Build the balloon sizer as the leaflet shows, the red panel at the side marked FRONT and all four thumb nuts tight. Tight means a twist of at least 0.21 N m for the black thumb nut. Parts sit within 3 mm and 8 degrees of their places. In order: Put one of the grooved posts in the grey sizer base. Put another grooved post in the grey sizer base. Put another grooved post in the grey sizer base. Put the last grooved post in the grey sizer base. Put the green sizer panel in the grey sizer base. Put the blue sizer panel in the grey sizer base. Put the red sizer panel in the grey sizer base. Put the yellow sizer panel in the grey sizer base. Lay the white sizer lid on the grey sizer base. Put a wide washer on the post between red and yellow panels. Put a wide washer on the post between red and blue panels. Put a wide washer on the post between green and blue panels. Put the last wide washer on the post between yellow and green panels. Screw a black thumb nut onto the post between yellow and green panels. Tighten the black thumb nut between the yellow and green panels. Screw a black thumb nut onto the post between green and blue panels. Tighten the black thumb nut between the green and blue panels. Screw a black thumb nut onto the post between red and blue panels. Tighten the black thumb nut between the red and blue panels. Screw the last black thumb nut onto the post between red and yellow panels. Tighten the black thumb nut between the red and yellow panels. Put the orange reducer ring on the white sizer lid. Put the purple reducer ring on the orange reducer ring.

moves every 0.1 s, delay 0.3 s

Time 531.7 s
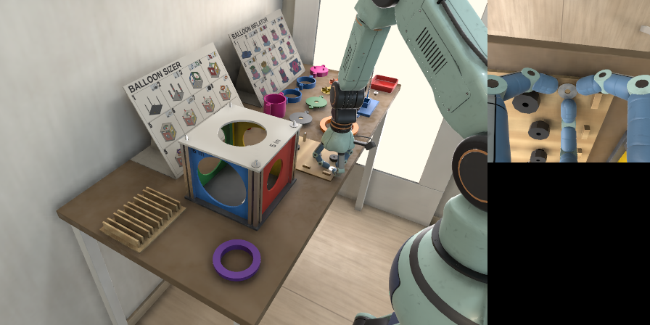C536 R565669467500600500418500443023t500479633i516509632m484510632e571529429

Rt500505500i496498500m504497500
hold
Rt500505500i496497500m504497500
Rt500504500i496497500m504498500
Rt500500499i499499499m502499499
R500501500t500502497i496497496m504498496
R500502500t500503497i495497496m505497496
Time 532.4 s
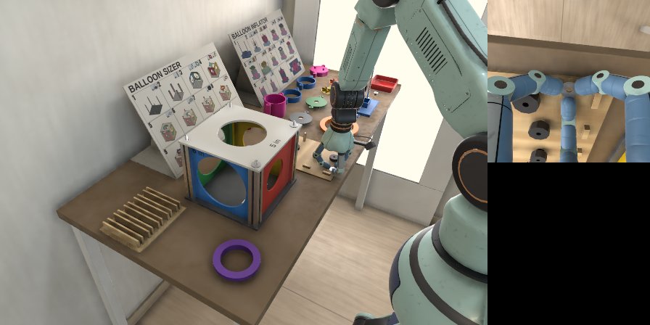C536 R565669467500600500418500443015t500484633i514508633m486508633e571529429

Rt500503498
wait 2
R499495500
R498487500
R493475499
R488465497
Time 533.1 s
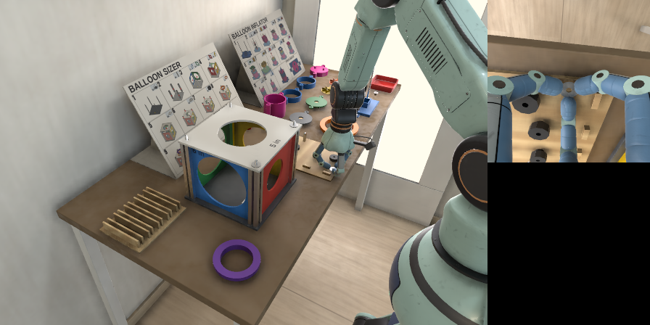C536 R565669467500600500418500443015t500484632i514508633m486507633e571529429

R483458497
R479455497
R476455497
R475455496
R475456496
